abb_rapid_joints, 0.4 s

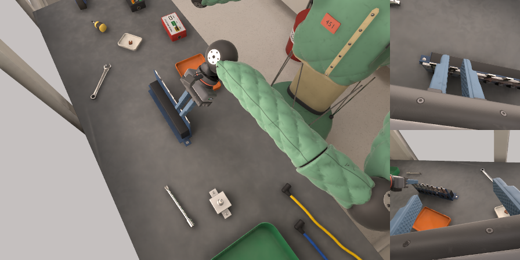R joints 13 54 47 135 -95 89 14, 510 -528 314, 88 33 -35, 32 -94 -8, 110. L joints 89 16 -82 111 -131 91 80, 740 -170 118, 67 -14 -73, -20 -98 -1, 19. Torso joints 513. Camera 922 144 775, -23 -32 -92, -74 67 -5
T_ROB_R: MoveAbsJ [13.2,53.8,46.8,135.5,-95.2,89.3,14.0], vmax, fine, tool0;
T_ROB_R: g_MoveTo 110.0;
T_ROB_L: MoveAbsJ [89.1,16.3,-82.1,111.3,-131.2,91.0,80.0], vmax, fine, tool0;
T_ROB_L: g_MoveTo 19.3;
Set_torso [512.7];

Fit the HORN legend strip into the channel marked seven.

T_ROB_L: MoveAbsJ [89.0,16.4,-82.0,111.5,-131.5,90.8,80.2], vmax, fine, tool0;
T_ROB_L: g_MoveTo 0.3;
